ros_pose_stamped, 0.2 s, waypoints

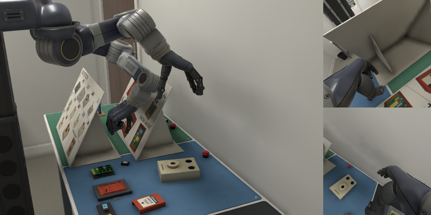R 392 -332 321, 0 0 -100, 100 0 0, 96, tips 15 -12 123, 21 106 124, 4 106 125, -13 107 122, -28 104 102. L 282 -24 101, 3 21 -98, 98 -18 -1, 23, tips 15 -20 124, 15 -73 125, 7 -44 74, -10 -40 66, -21 -39 60. Base. Camera -39 -1336 666, 33 88 -34, 93 -36 -4
right_pose: {position: {x: 0.3921, y: -0.3323, z: 0.3213}, orientation: {x: -0.707, y: -0.707, z: 0.001, w: 0.000}}
right_gripper: {position: 0.0960}
right_thumb: {thumb_x: 0.0150, thumb_y: -0.0121, thumb_z: 0.1231}
right_index: {index_x: 0.0211, index_y: 0.1057, index_z: 0.1242}
right_middle: {middle_x: 0.0040, middle_y: 0.1063, middle_z: 0.1253}
right_ring: {ring_x: -0.0125, ring_y: 0.1067, ring_z: 0.1216}
right_little: {little_x: -0.0281, little_y: 0.1044, little_z: 0.1022}
left_pose: {position: {x: 0.2822, y: -0.0238, z: 0.1007}, orientation: {x: -0.763, y: -0.637, z: -0.080, w: 0.072}}
left_gripper: {position: 0.0234}
left_thumb: {thumb_x: 0.0150, thumb_y: -0.0200, thumb_z: 0.1243}
left_index: {index_x: 0.0149, index_y: -0.0734, index_z: 0.1251}
left_middle: {middle_x: 0.0065, middle_y: -0.0435, middle_z: 0.0737}
left_ring: {ring_x: -0.0098, ring_y: -0.0404, ring_z: 0.0661}
left_little: {little_x: -0.0214, little_y: -0.0390, little_z: 0.0596}
base: {forward: 0.0000, left: 0.0000, turn_left: 0.000}

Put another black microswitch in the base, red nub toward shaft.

right_pose: {position: {x: 0.3921, y: -0.3323, z: 0.3214}, orientation: {x: -0.707, y: -0.707, z: 0.001, w: 0.000}}
right_thumb: {thumb_x: 0.0149, thumb_y: -0.0120, thumb_z: 0.1231}
left_pose: {position: {x: 0.2777, y: -0.0527, z: 0.0873}, orientation: {x: -0.814, y: -0.572, z: -0.083, w: 0.063}}
left_gripper: {position: 0.0237}
left_thumb: {thumb_x: 0.0152, thumb_y: -0.0205, thumb_z: 0.1243}
left_index: {index_x: 0.0148, index_y: -0.0740, index_z: 0.1251}
left_middle: {middle_x: 0.0065, middle_y: -0.0436, middle_z: 0.0739}
left_ring: {ring_x: -0.0098, ring_y: -0.0402, ring_z: 0.0654}
left_little: {little_x: -0.0209, little_y: -0.0390, little_z: 0.0590}
base: {forward: 0.0001, left: 0.0000, turn_left: 0.000}
